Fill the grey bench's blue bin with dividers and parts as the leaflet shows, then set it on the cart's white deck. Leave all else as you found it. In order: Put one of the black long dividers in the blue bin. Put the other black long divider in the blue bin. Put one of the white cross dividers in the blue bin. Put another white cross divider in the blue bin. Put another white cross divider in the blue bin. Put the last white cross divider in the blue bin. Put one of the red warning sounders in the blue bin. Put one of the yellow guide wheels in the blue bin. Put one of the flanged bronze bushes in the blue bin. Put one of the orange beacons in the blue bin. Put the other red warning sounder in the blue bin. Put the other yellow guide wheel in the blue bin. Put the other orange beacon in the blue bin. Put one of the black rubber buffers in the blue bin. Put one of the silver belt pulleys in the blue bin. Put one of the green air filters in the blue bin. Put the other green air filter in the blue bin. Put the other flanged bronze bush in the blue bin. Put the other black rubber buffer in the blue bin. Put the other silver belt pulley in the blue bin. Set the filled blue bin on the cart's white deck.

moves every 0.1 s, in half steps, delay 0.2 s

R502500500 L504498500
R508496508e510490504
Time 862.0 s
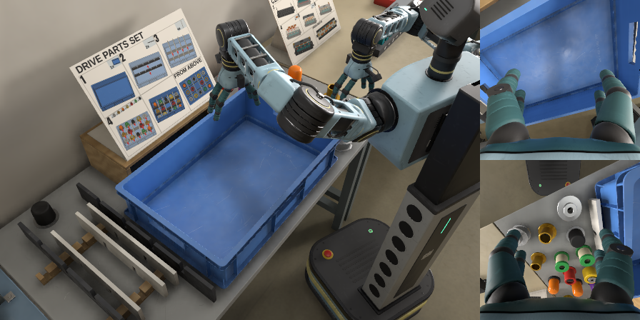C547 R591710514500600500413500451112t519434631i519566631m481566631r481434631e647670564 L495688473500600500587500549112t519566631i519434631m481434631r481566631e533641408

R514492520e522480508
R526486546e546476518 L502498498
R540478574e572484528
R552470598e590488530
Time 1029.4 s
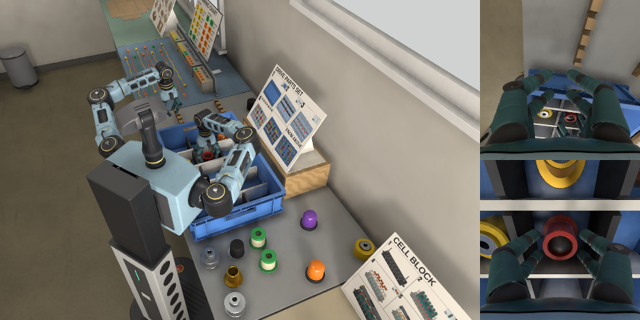C543 R454785569500600500592500539056t519464631i519536631m481536631r481463631e501715509 L409755615500600500584500554019t519517631i519482631m481483631r481518631e348709570

R523372485
R533370477
R544374469
R560382460
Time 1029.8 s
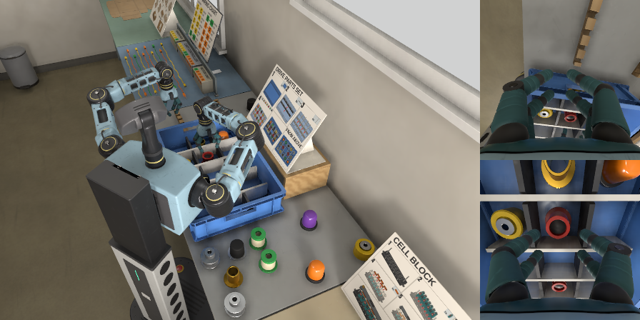C543 R457764567500600501592500539057t519463631i519536631m481537631r481463631e505703505 L409755615500600500584500554019t519517631i519482631m481483631r481518631e348709570

R572392453e545454450
R584406446e552458441
R595418440
R604434435
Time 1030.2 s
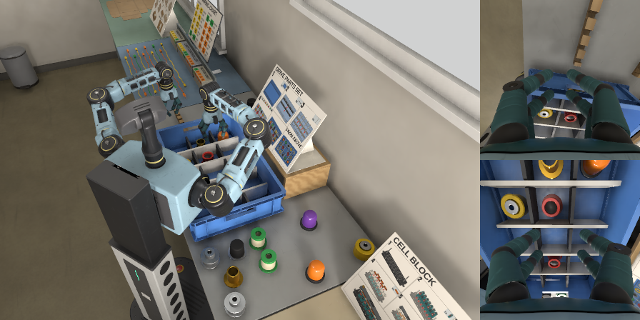C543 R466746562500600501592500539057t519463631i519536631m481537631r481463631e511697499 L409755615500600500584500554019t519517631i519482631m481483631r481518631e348709570

R610448430
R613462428
R617472426
R618482425e555510414
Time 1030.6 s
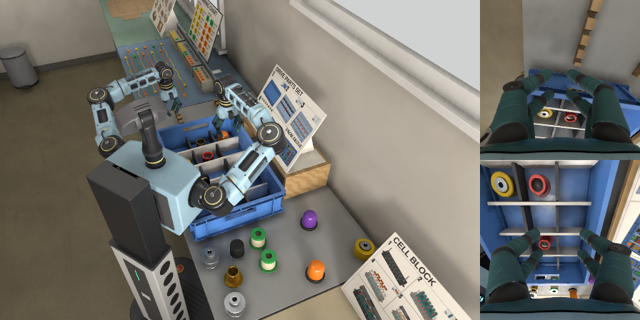C543 R485732549500600501592500539057t519463631i519536631m481537631r481463631e525693482 L409755615500600500584500554019t519517631i519482631m481483631r481518631e348709570

R618490425
R618498425
R618504425
R618510425
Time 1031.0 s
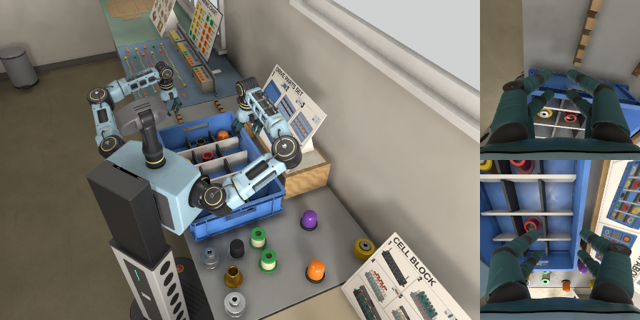C543 R503729538500600501592500539057t519463631i519536631m481537631r481463631e533695470 L409755615500600500584500554019t519517631i519482631m481483631r481518631e348709570

R618514425
R618518425e520530420
R617520426e513528424
R614516421
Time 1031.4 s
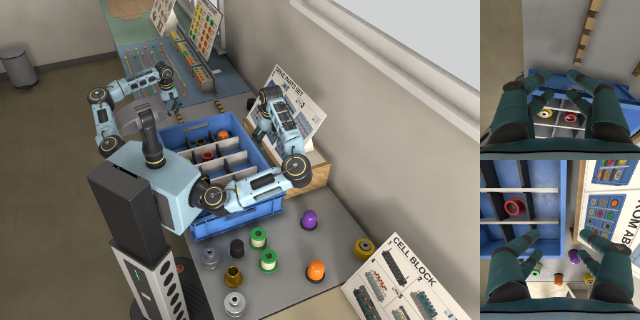C543 R524730526499600501592500539057t519463631i519536631m481537631r481463631e540701455 L409755615500600500584500554019t519517631i519482631m481483631r481518631e348709570

R611512415
R605508409
R603504406
R601500402
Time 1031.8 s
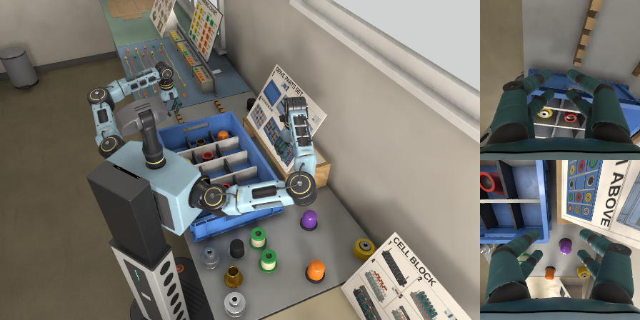C543 R544733512499600501592500539057t519463631i519536631m481537631r481463631e541706441 L409755615500600500584500554019t519517631i519482631m481483631r481518631e348709570

R599496402e492514449
R598496400e489504451
R595494399e487496457
R595498399e486494462
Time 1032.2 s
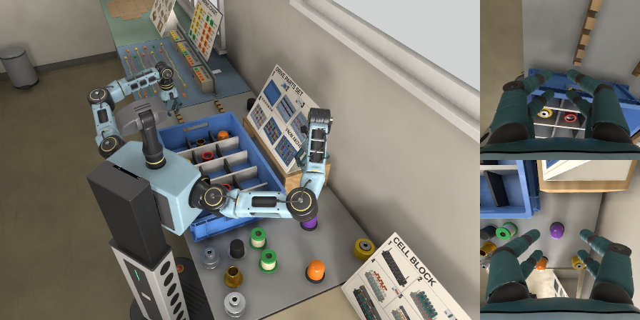C543 R562733496499600501592500539057t519463631i519536631m481537631r481463631e541711430 L409755615500600500584500554019t519517631i519482631m481483631r481518631e348709570

R595502399e488494470
R595508399
R594514397
R592524398
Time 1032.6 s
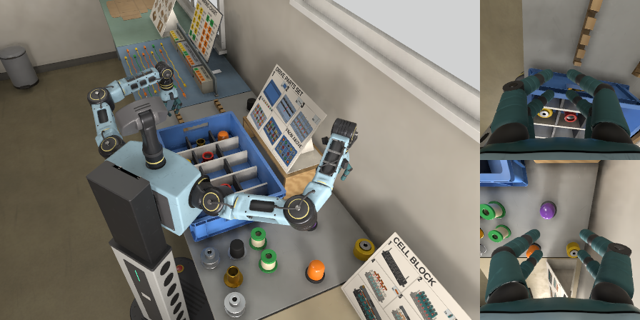C543 R579733479499600501592501539057t519463631i519536631m481537631r481463631e538711422 L409755615500600500584500554019t519517631i519482631m481483631r481518631e348710570

R591536401
R585552407
R580568414
R568586425
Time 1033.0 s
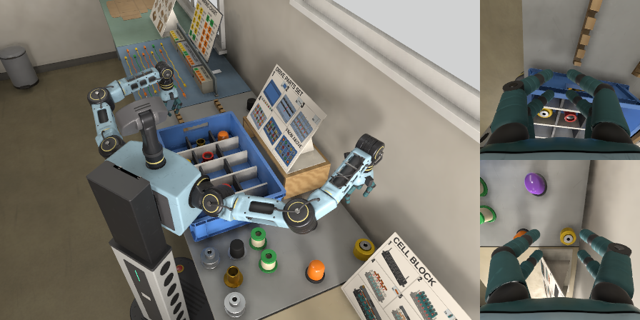C543 R597738460499600501592501539057t519463631i519536631m481537631r481463631e538712421 L410755615500600500584500554019t519517631i519482631m481483631r481518631e348709570

R556604437
R539618455
R523624471
R509616483
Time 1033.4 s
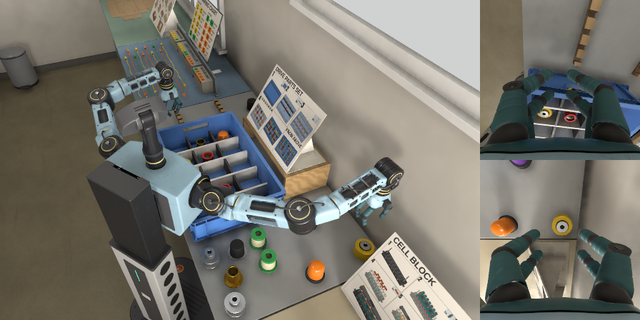C543 R608751448499600501592501539057t519463631i519536631m481537631r481463631e539714422 L410755615500600500584500554019t519517631i519482631m481483631r481518631e348709570

R502600492
R499574494
R498550497
hold
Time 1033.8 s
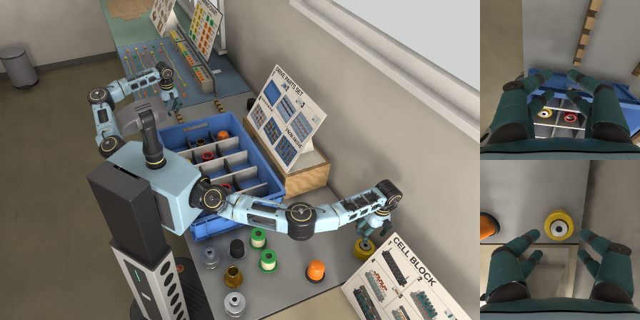C543 R611771445499600500592501539057t519463631i519536631m481537631r481463631e539719421 L410755615500600500584500554019t519517631i519482631m481483631r481518631e348709570

R497510499
hold
hold
hold
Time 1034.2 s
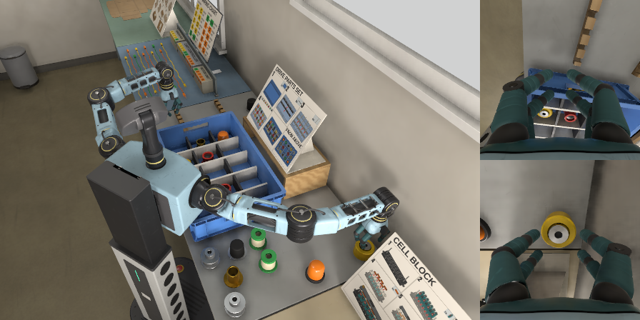C543 R611778445500600500592500539057t519463631i519536631m481537631r481463631e539720420 L410755615500600500584500554019t519517631i519482631m481483631r481518631e348709570

hold
hold
R496496500
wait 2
R496498500
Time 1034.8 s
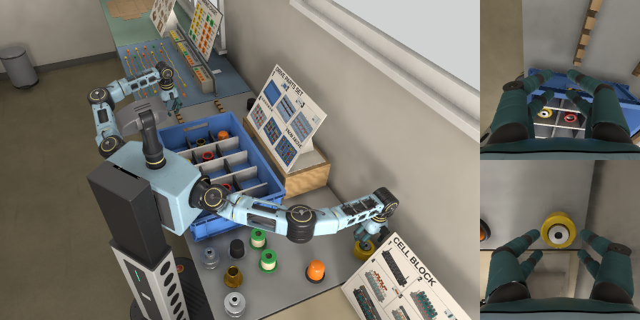C543 R611778445500600500592500539057t519463631i519536631m481537631r481463631e539720420 L410755615500600500584500554019t519517631i519482631m481483631r481518631e348709570

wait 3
R495512496t500489500i500511500m500511500r500490500
R493526492
R493548492
R495558496r500495500
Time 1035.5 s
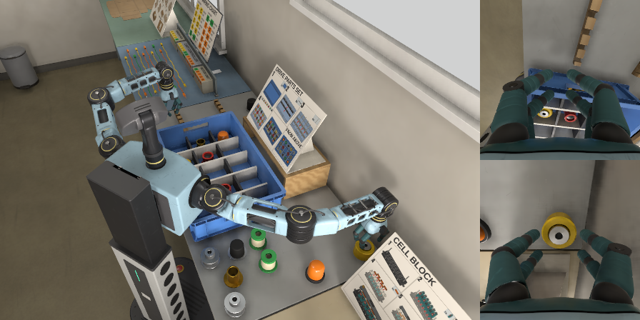C543 R611779445500600500592500539060t519462631i519538631m481538631r481462631e538721420 L410755615500600500584500554019t519517631i519482631m481483631r481518631e348709570

R496554497i500502500
R497538499
R497520499
hold
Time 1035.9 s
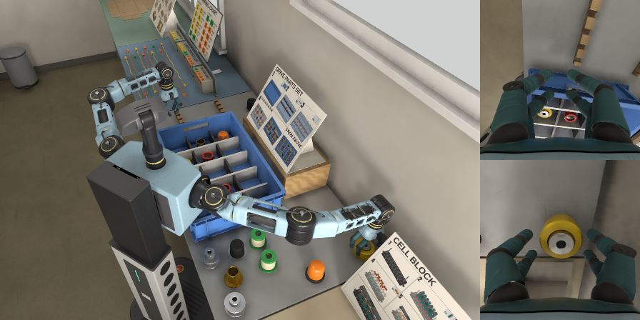C543 R610788444500600500592500539078t519453631i519547631m481547631r481453631e538722420 L410755615500600500584500554019t519517631i519482631m481483631r481518631e348709570

hold
hold
R497500499t500506500i500493500m500493500r500505500
R497502499t500512500i500487500m500487500r500511500
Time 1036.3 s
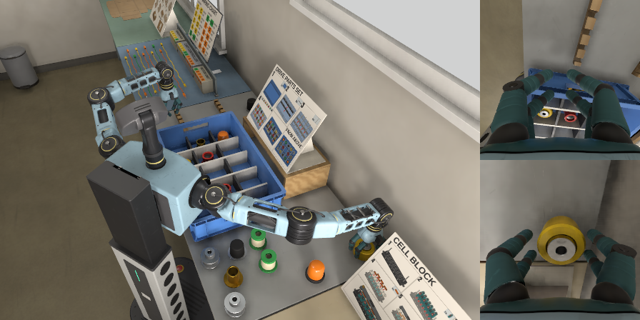C543 R610791444500600500592500539079t519453631i519547631m481547631r481453631e539722420 L410755615500600500584500554019t519517631i519482631m481483631r481518631e348709570

Rt500512500r500511500
Rt500511500i500489500m500489500r500511500
R497498499t500499500i500502500m500501500r500504500
Rt500501500i500498500m500498500r500501500
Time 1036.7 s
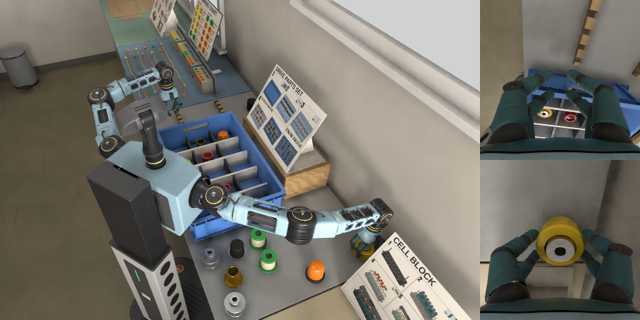C543 R610791444500600500592500539060t519462631i519539631m481539631r481462631e539722420 L410755615500600500584500554019t519517631i519482631m481483631r481518631e348709570

Rt500510498i500484498m500485498r500513498
R497496499t500520496i500470494m500470494r500527494
R497484499t500525494i500462489m500462489r500536489
R497464499
R497428499i500464489m500465489r500534489
R496398500t499522495i500465490m500466490r500533490
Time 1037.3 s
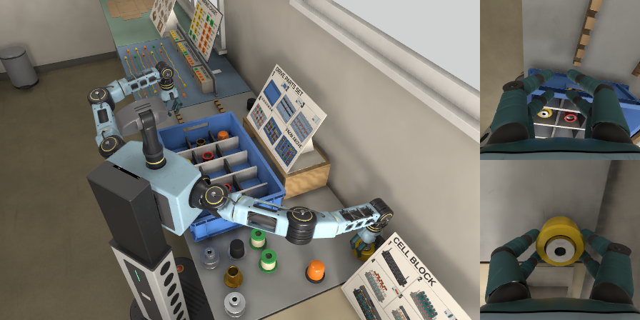C543 R610791444500600500592500539056t519464631i519537631m481536631r481465631e539722420 L410755615500600500584500554019t519517631i519482631m481483631r481518631e348709570

R495372503i500466490r500532490
R491364505
R484362513t499521496i500467491m500467491r500531491
R475366525
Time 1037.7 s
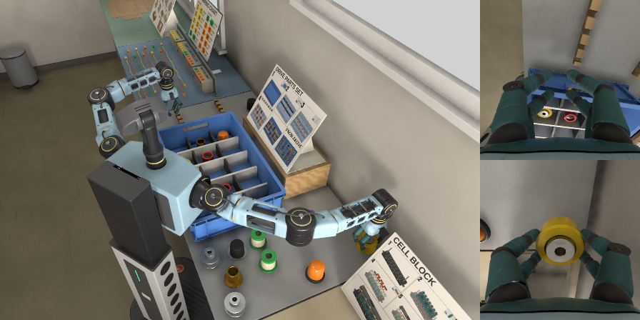C543 R610773444500600500592500539056t519464630i519537631m481536631r481465631e538720418 L410755615500600500584500554019t519517631i519482631m481483631r481518631e348709570

R460376543
R444388561m500468491
R429412578r500530492
R419434589
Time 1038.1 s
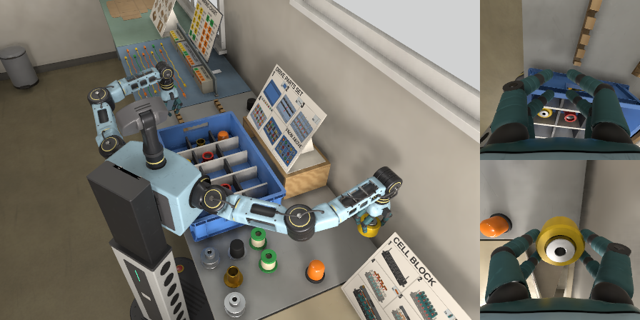C543 R607753448500600500592500539056t519464631i519537631m481536631r481465631e538717419 L410755615500600500584500554019t519517631i519482631m481483631r481518631e348709570

R412458597
R410478601
R409496603
R406508603
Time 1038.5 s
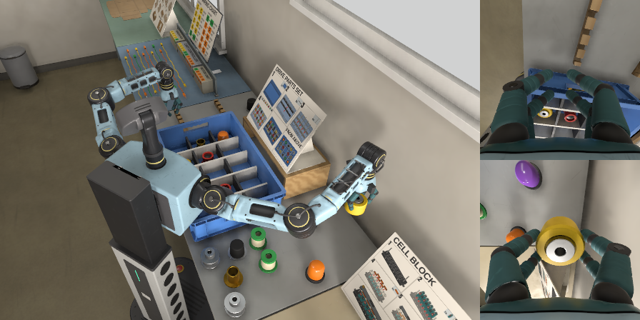C543 R595741463501600500592499538056t519464631i519537631m481536631r481465631e538716420 L410755615500600500584500554019t519517631i519482631m481483631r481518631e348709570

R406516603
R404518599
R397508591e507478528
R388496583
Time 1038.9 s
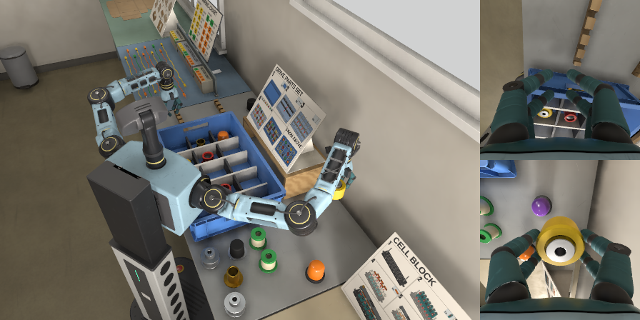C543 R579742481501600499592499538056t519464631i519537631m481536631r481465631e539715422 L410755615500600500584500554019t519517631i519482631m481483631r481518631e348709570

R382484575
R378478568
R377478566
R376480565
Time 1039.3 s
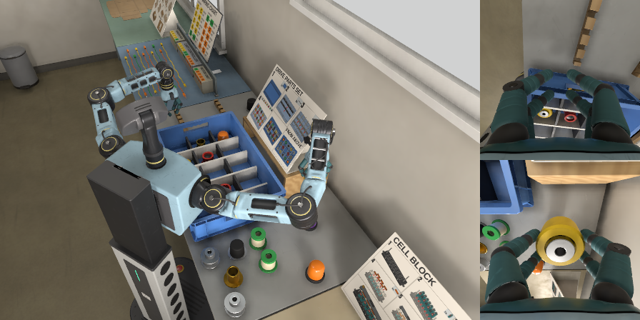C543 R559743498501600500592499538056t519464631i519537631m481536631r481465631e540711428 L410755615500600500584500554019t519517631i519482631m481483631r481518631e348709570

R376488565e502462556
R376494565e498458563
R377504564
R378516561
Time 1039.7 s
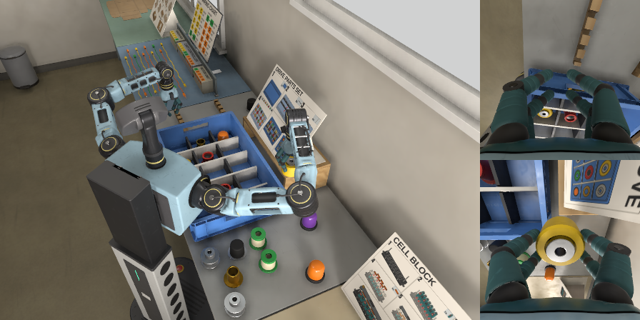C543 R540740508501600500592499538056t519464631i519537631m481536631r481465631e541707435 L410755615500600500584500554019t519517631i519482631m481483631r481518631e348709570

R382536559
R390554557
R405576548e491494571
R423594538e494506563
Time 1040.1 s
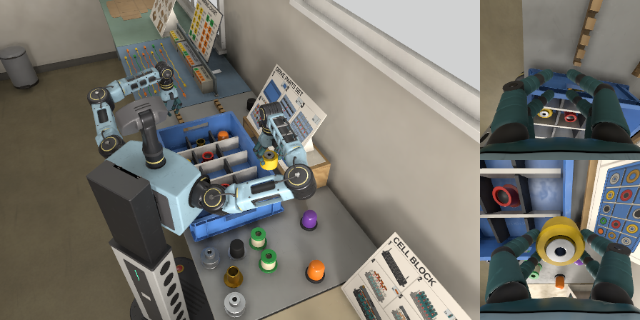C543 R520743520501600500592499538056t519464631i519537631m481536631r481465631e540701447 L409755615500600500584500554019t519517631i519482631m481483631r481518631e348709570

R447598525e497516548
R467590511e501524534
R483568503e502522520
R493546499e503518510
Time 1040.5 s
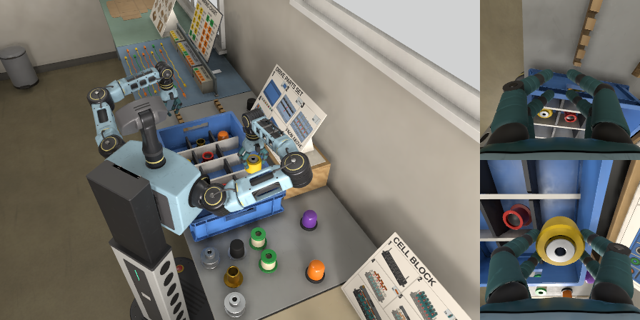C543 R506759528501600499592500538056t519464631i519537631m481536631r481465631e539701459 L409755615500600500584500554019t519517631i519482631m481483631r481518631e348709570

R496524497e500506504
Re501504502
hold
hold
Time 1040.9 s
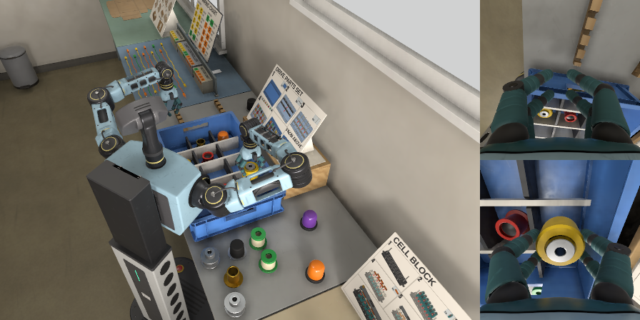C543 R504769528500600500592500538056t519464631i519537631m481536631r481465631e539704461 L409755615500600500584500554019t519517631i519482631m481483631r481518631e348709570

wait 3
R501498497t499520496i501467491m501468491r501530492
Ri501467491m501468491r501530492
Ri501467491m501468491r501530492
Ri501467491m501468491r501530492
Ri501467491m501468491r501530492
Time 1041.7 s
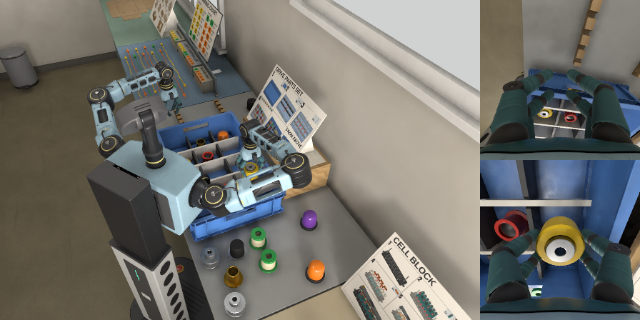C543 R504769528500600500592500539056t519464631i519537631m481536631r481465631e540704461 L409755615500600500584500554019t519517631i519482631m481483631r481518631e348709570

Ri501467490m501468490r501530491
R500500496i501467490m501467490r501530491
R502512495i501467490m501468490r501530491
R502530495i501467491m501468491r501530491
R502554495i501468491m501468491r501530491
R500572496i501468491m501468491r501530491
R500578496i501468491m501468491r501530491e502526515
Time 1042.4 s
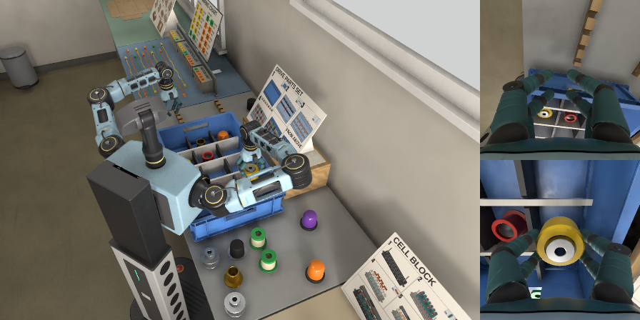C543 R504772528500600500592500539056t519464631i519536631m481536631r481465631e540705461 L409755615500600500584500554019t519517631i519482631m481483631r481518631e348709570

R500570496i501468491m501468491r502530491e500524516
R499552498i502468491m502468491r502530491e499518514
R499536498i502468491m502468491r502530492e498514513
R499520498i502468491m502468491r502530492
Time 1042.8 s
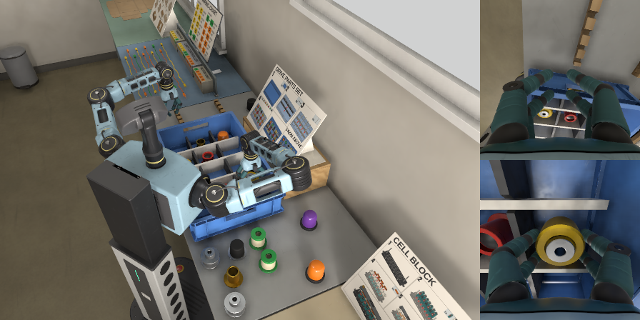C543 R504786528500600499592500539056t519464631i519536631m481536631r481465631e540711464 L409755615500600500584500554019t519517631i519482631m481483631r481518631e348709570

Ri502467491m502468491r502530492
Ri502467491m502468491r502530492
Ri502467491m502468491r502530492
Ri502468491m502468491r502530492
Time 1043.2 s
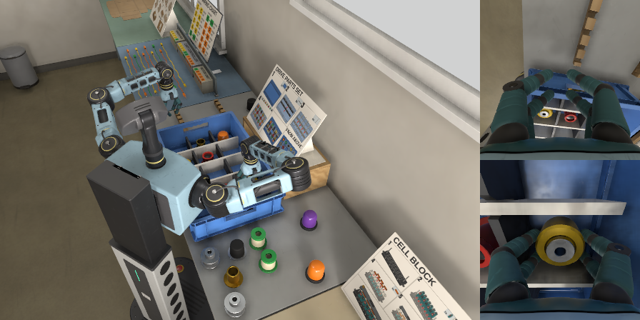C543 R504790528500600500592500538056t519464631i519536631m481536631r481465631e540712464 L409755615500600500584500554019t519517631i519482631m481483631r481518631e348709570

Rt499515498i501475495m501475495r501523495
Rt500505500i500491499m500491499r500508499
R499494498t500499500i500501500m500501500r500499500
Rt500497500i500503500m500503500r500497500
Rt500495500i500505500m500505500r500495500
Rt499494500i500505500m500505500r500494500
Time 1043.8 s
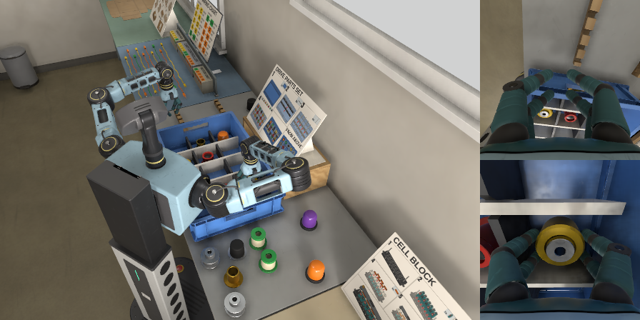C543 R504790528500600500592500538060t519463631i519538631m481538631r481463631e540712464 L409755615500600500584500554019t519517631i519482631m481483631r481518631e348709570

Rm500505500
Rt499496500i500502500m500502500
Rr500499500
R500498496
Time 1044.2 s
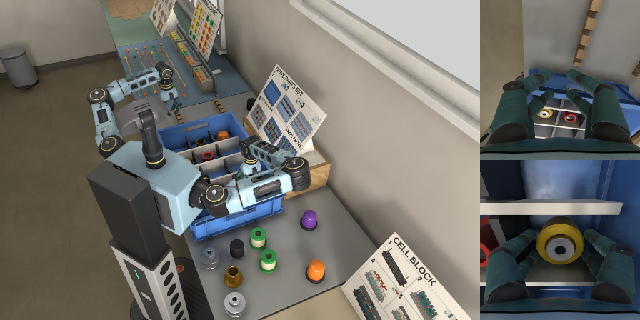C543 R504790528500600500592500538069t519457631i519543631m481543631r481458631e540712464 L409755615500600500584500554019t519517631i519482631m481483631r481518631e348709570

R500484496m500499500
R500466496
R499434494
R501410486500496500500t500501500
R506396462500488500500t500502500
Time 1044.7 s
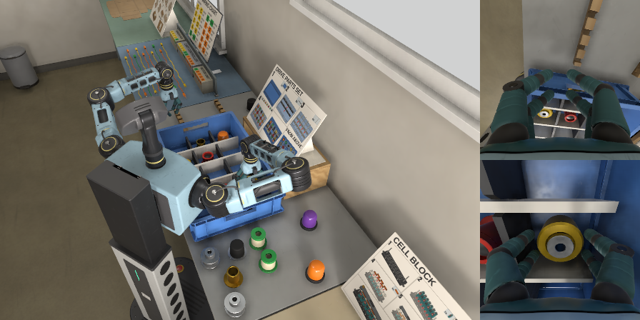C543 R504787528500600500592500539071t518456631i519543631m481543631r481457631e540711463 L409755615500600500584500554019t519517631i519482631m481483631r481518631e348709570

R514398435500478500500e506474424
R531406416497470499500
R551416410497466499500
R575432417497464499500
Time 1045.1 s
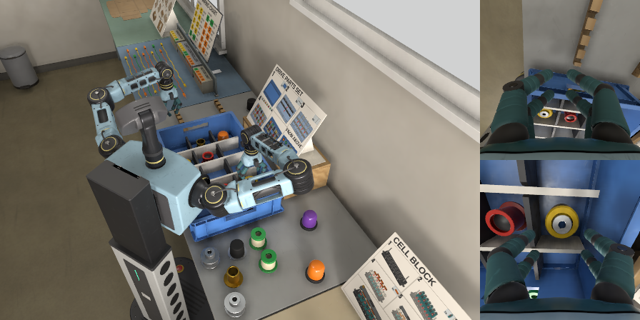C543 R506769521500600501589499546070t518457631i519543631m481543631r481457631e541706450 L409755615500600500584500554019t519517631i519482631m481483631r481518631e348709570

R597446428497464499500
R614464441496464500500
R623478454497466499500
R630490467497470499500
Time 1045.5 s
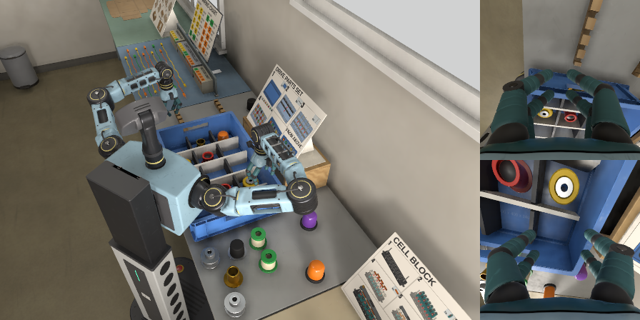C543 R517758508500600501578499562070t518457631i519543631m481543631r481457631e541709435 L409755615500600500584500554019t519517631i519482631m481483631r481518631e348709570

R632500475497472499500
R634510482498474497500
R628518488498476497500e500500500
R612530491498480497500
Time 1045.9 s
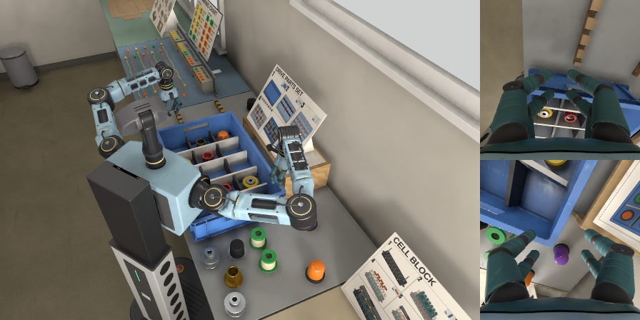C543 R542755501498600501563501577070t518457631i519543631m481543631r481457631e540715426 L409755615500600500584500554019t519517631i519482631m481483631r481518631e348709570

R587540493498486497500
R554542495501490497500
R528536496
R510522497501498497500
